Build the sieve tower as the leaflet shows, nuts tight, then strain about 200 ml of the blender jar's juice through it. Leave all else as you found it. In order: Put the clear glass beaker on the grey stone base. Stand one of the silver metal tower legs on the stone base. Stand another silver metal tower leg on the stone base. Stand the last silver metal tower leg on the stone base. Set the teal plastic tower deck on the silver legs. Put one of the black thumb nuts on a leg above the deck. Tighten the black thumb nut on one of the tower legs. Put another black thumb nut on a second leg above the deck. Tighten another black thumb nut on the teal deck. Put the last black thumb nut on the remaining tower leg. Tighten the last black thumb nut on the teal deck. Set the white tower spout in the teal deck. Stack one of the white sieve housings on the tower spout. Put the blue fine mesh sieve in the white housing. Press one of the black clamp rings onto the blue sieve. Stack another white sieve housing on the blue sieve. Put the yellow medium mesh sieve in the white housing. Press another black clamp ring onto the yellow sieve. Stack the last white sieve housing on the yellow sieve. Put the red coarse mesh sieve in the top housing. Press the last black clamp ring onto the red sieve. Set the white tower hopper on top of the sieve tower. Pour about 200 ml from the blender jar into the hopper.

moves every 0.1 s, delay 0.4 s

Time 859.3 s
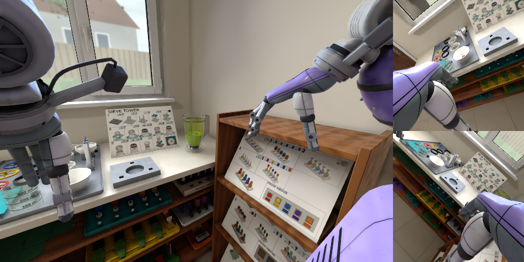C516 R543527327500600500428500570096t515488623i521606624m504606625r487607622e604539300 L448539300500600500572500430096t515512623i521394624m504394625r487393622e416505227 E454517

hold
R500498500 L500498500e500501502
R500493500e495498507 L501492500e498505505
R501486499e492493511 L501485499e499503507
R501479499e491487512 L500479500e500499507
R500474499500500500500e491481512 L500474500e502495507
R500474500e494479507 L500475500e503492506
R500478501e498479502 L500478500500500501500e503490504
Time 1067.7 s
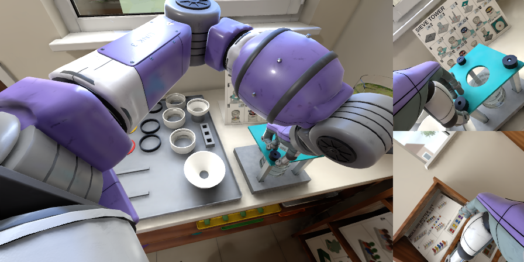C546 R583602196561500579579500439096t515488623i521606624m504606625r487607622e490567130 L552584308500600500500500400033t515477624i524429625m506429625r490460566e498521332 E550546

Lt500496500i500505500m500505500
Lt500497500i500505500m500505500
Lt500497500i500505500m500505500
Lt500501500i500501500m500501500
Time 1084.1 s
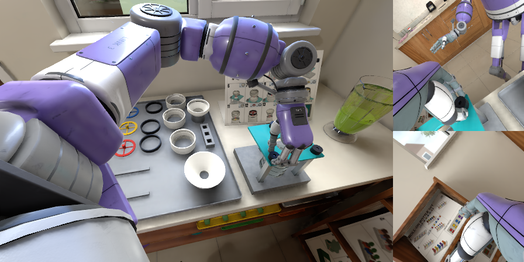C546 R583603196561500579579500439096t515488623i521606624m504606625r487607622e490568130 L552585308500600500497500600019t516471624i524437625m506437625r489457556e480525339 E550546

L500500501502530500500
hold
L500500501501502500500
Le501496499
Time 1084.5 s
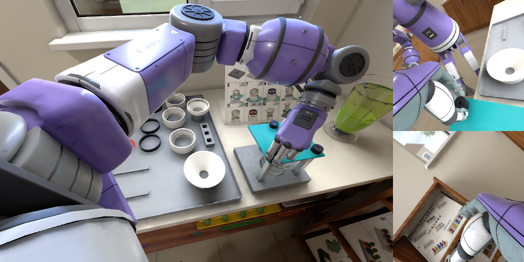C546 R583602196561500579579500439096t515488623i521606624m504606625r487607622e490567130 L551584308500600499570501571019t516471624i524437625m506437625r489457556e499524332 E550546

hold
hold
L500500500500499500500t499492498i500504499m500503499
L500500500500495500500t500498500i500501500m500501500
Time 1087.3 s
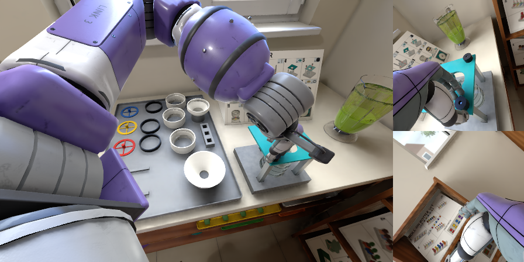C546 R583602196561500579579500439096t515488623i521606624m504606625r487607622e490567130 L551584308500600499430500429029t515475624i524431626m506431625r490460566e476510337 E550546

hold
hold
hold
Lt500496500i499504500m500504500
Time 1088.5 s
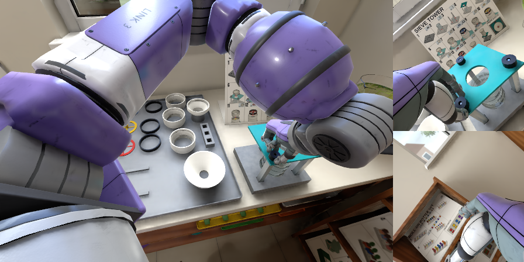C546 R583602196561500579579500439096t515488623i521606624m504606625r487607622e490567129 L551583308500600500498500400021t515472625i524436626m506437626r490460566e498511330 E550546

L499500500500556500500t500490498i500505499m500503499r500500497e445501515
L500500500500554500500m500505498r500500497
L500500500500554500500t500489497i499507498r500500497e450504507
L499501500499549500500r500500497
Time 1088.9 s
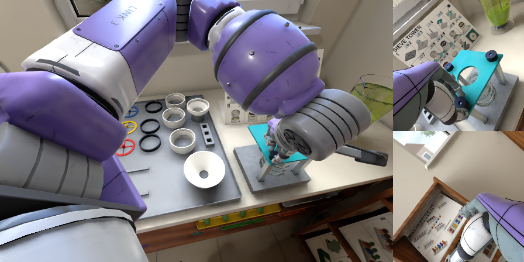C546 R583602196561500579579500439096t515488623i521606624m504606625r487607622e490567130 L552584308500600500456500410020t516471624i524436625m506437625r490460564e491510333 E550546

L499501500499543500500r500499497e476494499
L500501500499538500500
L500500500499535499500
L500500501500533499500r500499498e495513503
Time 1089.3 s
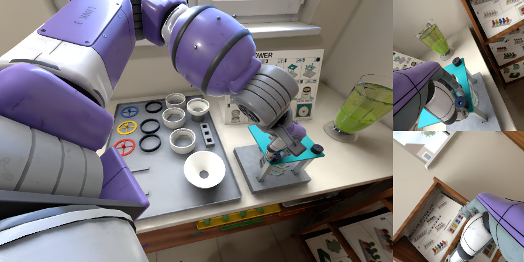C546 R583602196561500579579500439096t515488623i521606624m504606625r487607622e490567129 L551584308499600501405499469019t516471624i524436625m507437625r490460560e469511338 E550546

L500500501500531500500e497524506
L500500501500534500500
L500501500500538500500
L500500499500541500500
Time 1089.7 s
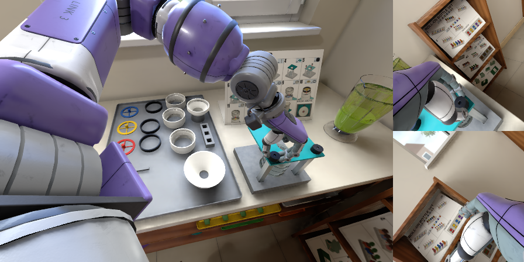C546 R583602196561500579579500439096t515488623i521606624m504606625r487607622e490567130 L551584308500600500403500523019t515471624i524437625m507437625r490459557e462509338 E550546

L500500499500547500500e530516501
L500501500500552500500e541509497
L500500500500555500500
L501501500500555500500
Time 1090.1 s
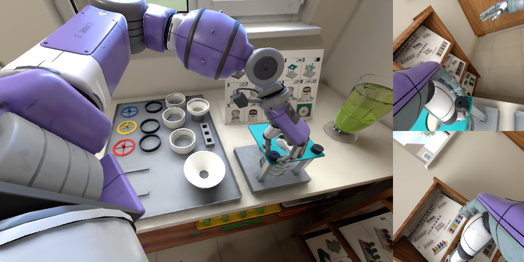C546 R583602196561500579579500439096t515488623i521606624m504606625r487607622e490567129 L551584308500600500427500569019t515471624i524437625m507437625r490458556e464518340 E550546

L500501499500555500500e547505487
L500501500501556500500
L500501500502555500500e541497482
L500500500501552500500
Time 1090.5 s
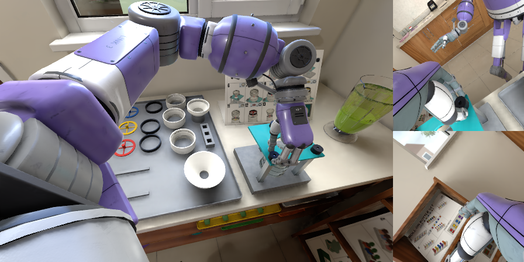C546 R583603196561500579579500439096t515488623i521606624m504606625r487607622e490567130 L551584308500600500495500600019t515471624i524437625m507437625r490458556e480524339 E550546

L500500501501532501500
hold
L499500501502502500500
hold
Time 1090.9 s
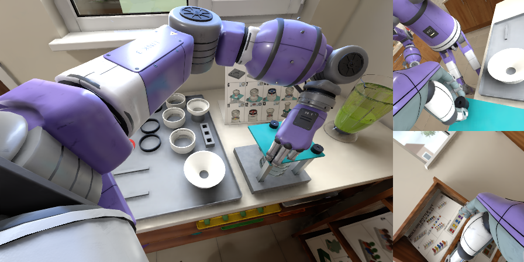C546 R583602196561500579579500439096t515488623i521606624m504606625r487607622e490567130 L551584308501600499569500573019t515471624i524437625m507437625r490458556e499525332 E550546

hold
L500501501500499500500t500491498i499504499m500504499r500499500
L500501501500495500500t500497500i500501500m500501500
L500500500500477500500t500501500i500499500m500499500r500501500e486498507
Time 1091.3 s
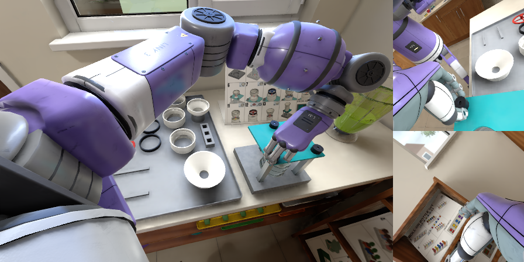C546 R583602196561500579579500439096t515488623i521606624m504606625r487607622e490567129 L551584308500600500582500558019t515471624i524437625m507437625r490458556e504525330 E550546

L500501500500457499500t500501500i500499500m500499500r500501500
L500501501500447499500t501502500i500498500m500498500e461501518
L499500501500444500500t501502500i500497500m500498500
L500499500499443500500t501503500i500497500m500497500e452496515
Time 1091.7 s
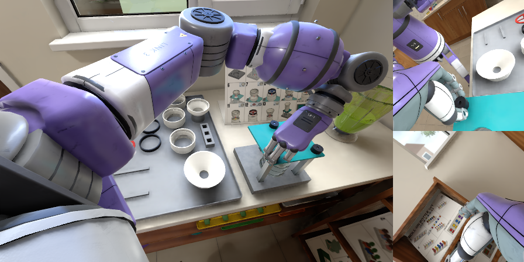C546 R583602196561500579579500439096t515488623i521606624m504606625r487607622e490567130 L551584308500600500577500564020t515472625i524436625m507437625r490457556e503525330 E550546

L500499500499444499500t500501500
L500500500500444499500m500498500r500501504e451492508
L500500500499446499500i500499500r500501505
Re500500500 L500499500499452499500r500500507e466483500
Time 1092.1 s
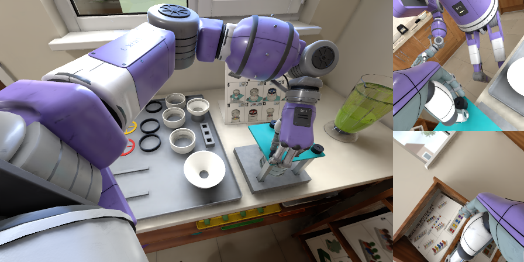C546 R583602196561500579579500439096t515488623i521606624m504606625r487607622e490567129 L551584308500600501511499599026t515474625i524434625m507434626r490458556e489525336 E550546

L500500500500458499500r500501506
L500499499500461500500e487474495
L500499499499464500500r500500503e491480496
L500499499499467500500e494491498
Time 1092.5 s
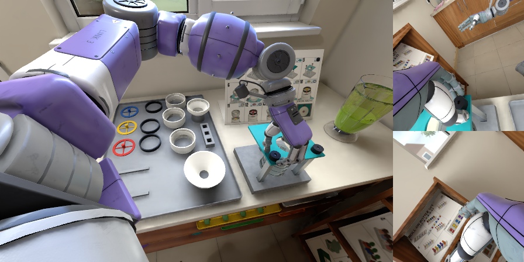C546 R583602196561500579579500439096t515488623i521606624m504606625r487607622e490567129 L551584308500600501436499577028t515475625i524432625m507432626r490459560e469522340 E550546

L500500500500467500500r500500501
L500501500500464500500
L501499500500462499500
L501500500500458499500
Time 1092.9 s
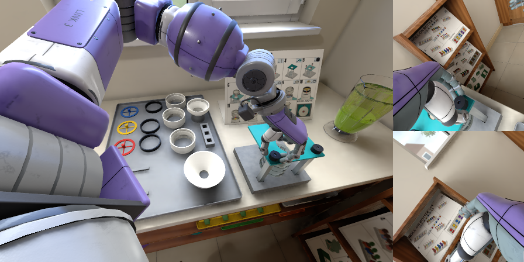C546 R583602196561500579579500439096t515488623i521606624m504606625r487607622e490567130 L551584308499600500405499532029t515475625i524431625m507432626r490460565e462513339 E550546

L501500500500451499500e535498498
L501500500500447500500
L501499500501445500500e558494488
L501500501501445501500
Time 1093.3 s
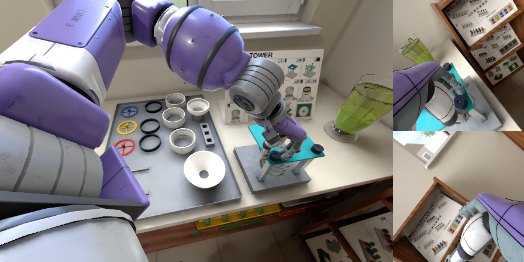C546 R583602196561500579579500439096t515488623i521606624m504606625r487607622e490567129 L551584308500600500402500478029t515475625i524431625m507432626r490460566e464512339 E550546

L500500500500444501500e554499482
L500501500500449501500
L500500499501469501500
L499500499500488501500
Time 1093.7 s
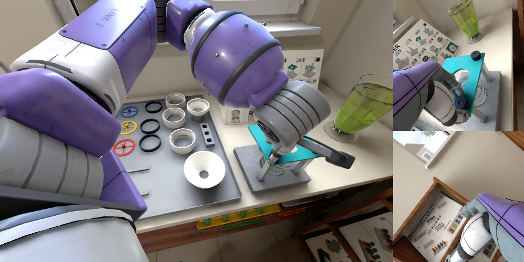C546 R583602196561500579579500439096t515488623i521606624m504606625r487607622e490567130 L552584308501600500454500411029t515475625i524431625m507432626r490460566e487512335 E550546

hold
L500501500500500500500
hold
L500500500
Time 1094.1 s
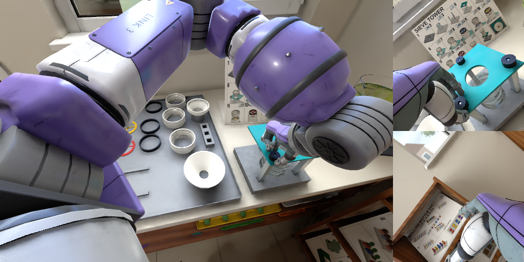C546 R583602196561500579579500439096t515488623i521606624m504606625r487607622e490567130 L551584308500600500500500400029t515475625i524431625m507432626r490460566e498513330 E550546

Lt500496500i500504500m500504500
L500500500500501500500t500494500i500505500m500506500
L500500500500502500500i500505500m500506500
Lt499500500m500506500
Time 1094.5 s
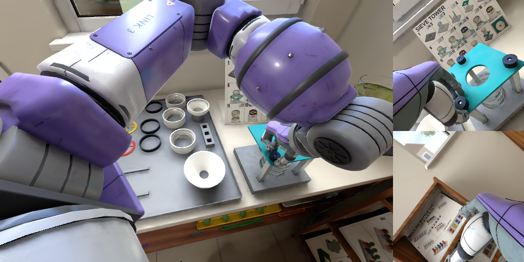C546 R583602196561500579579500439096t515488623i521606624m504606625r487607622e490567130 L551584308500600500501500400029t515475625i524431625m507432626r490460566e499513330 E550546

L500500500500501500500t500496499m500502499
L500500500500502500500t500491498i499504499m499503498r500500498
L500500500500507500500t501486496i499505498m499504497r500500497
L500500501500526500500r500500497
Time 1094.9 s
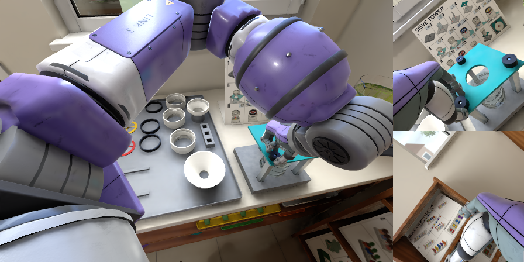C546 R583602196561500579579500439096t515488623i521606624m504606625r487607622e490567130 L551584308500600500499500400022t515472625i524435626m507437626r490460566e499513330 E550546

L500500501500544500500t501487496i499507498m500506498r500500497e463496514
L500500500500552500500t501488497r500500497
L500500500500555500500t500488497r500500497e446502514
L500500500499555500500r500500497
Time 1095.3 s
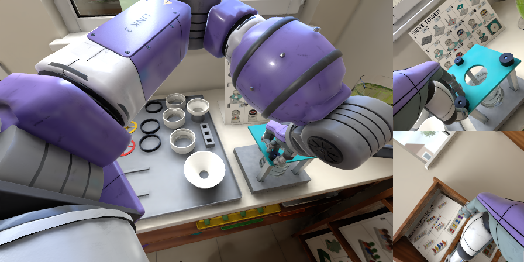C546 R583602196561500579579500439096t515488623i521606624m504606625r487607622e490567130 L551584308500600500489500401020t515471624i524436625m506437625r490460564e498513331 E550546

L500500500499554500500e448502507
L499500500500549500500m500505498r500499497
L500500499499543500500e477493499
L500500499499538500500
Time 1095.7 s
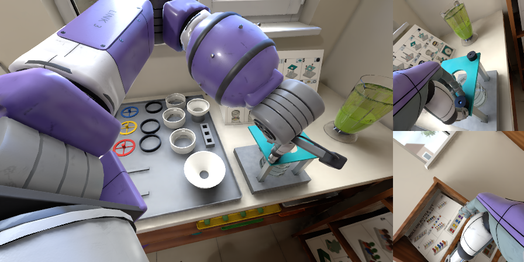C546 R583602196561500579579500439096t515488623i521606624m504606625r487607622e490567129 L551584308499600501424500436019t516471624i524436625m506438625r490460560e479512337 E550546

L500500500499535499500t499488497r500499499
L500500501500534499500e497509502
L500500501500532500500
L500500501500536500500r500499499
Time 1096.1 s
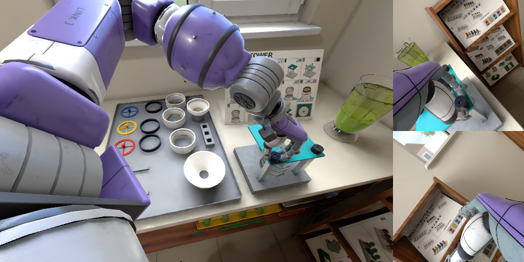C546 R583602196561500579579500439096t515488623i521606624m504606625r487607622e490567129 L551584308499600500400499499019t516470624i524436625m506437625r490459557e463511338 E550546

L501500500500539500500
L500500499500543500500
L500500499500548500500e531513500
L500500499500553500500
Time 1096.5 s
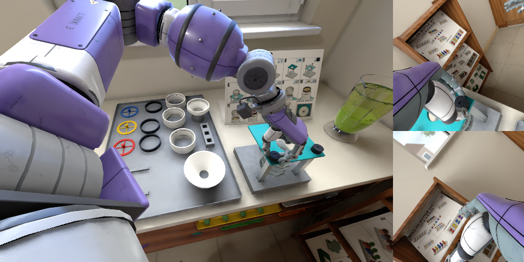C546 R583602196561500579579500439096t515488623i521606624m504606625r487607622e490567129 L551584308500600500412500547019t516470624i524436626m506437625r490458556e462514339 E550546

L501500499500555500500e546508493
L500500500500555500500
L500500500501555500500e550500485
L500500500501555500500
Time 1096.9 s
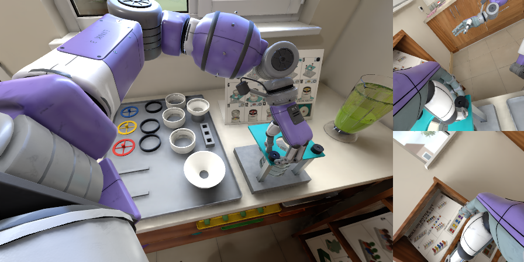C546 R583602196561500579579500439096t515488623i521606624m504606625r487607622e490567129 L551584308500600500460500592019t515471624i524436625m506437625r490457555e471522340 E550546

L500500500501556500500
L500500500501549500500e532497484
L500499500502529500500
L500499501t499489497m500505498
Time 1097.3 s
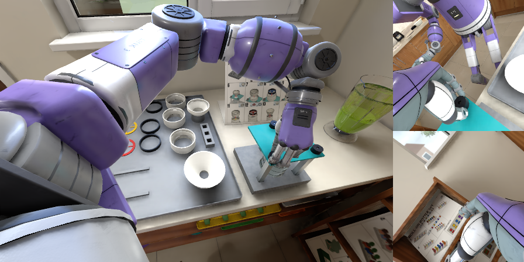C546 R583603196561500579579500439096t515488623i521606624m504606625r487607622e490567130 L552585308501600500538500592019t515471625i524436625m506437625r490457555e491525336 E550546

Lt498491498i499505499m500503499
hold
Lt499494498i499504499m500502499
Lt501499500i500501500m500501500
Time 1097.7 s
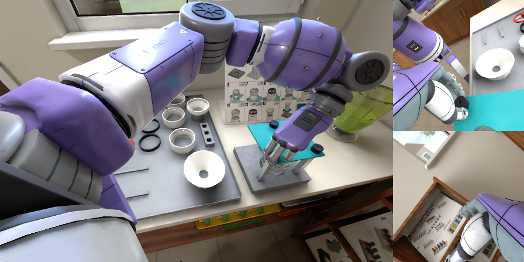C546 R582602196561500579579500439096t515488623i521606624m504606625r487607622e490567130 L551584308501600500582500558019t515471625i524436625m506437625r490457555e504524330 E550546

L500500500500492500500t501501500i500499500m500500499
L500500500500472500500t501501500m500499500
L499500501500454500500t500501500i500498500m500498500e471501515
L499500501500447500500t500502500i500497500m500497500
